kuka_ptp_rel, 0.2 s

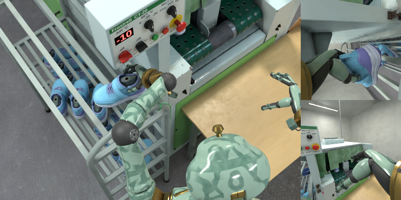R joints 154 64 68 116 97 45 -93, 410 -115 648, 33 75 -58, 94 -20 27, 81, tips 13 -10 103, 18 89 104, 3 90 105. L joints 145 22 31 86 88 81 -134, 461 313 505, -23 64 -73, -94 -33 0, 45, tips 14 -15 104, 17 -73 105, 3 -72 105. Torso joints 802. Camera -136 111 1623, 44 10 -89, 15 -99 -4

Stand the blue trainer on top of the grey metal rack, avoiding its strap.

R: PTP_REL {A1 0.17, A2 0.11, A3 0.05, A4 0.18, A5 0.01, A6 0.13, A7 0.10}
L: PTP_REL {A1 -3.77, A2 0.08, A3 -2.56, A4 -3.71, A5 0.69, A6 2.16, A7 4.17}
L: GRIP(30.3)
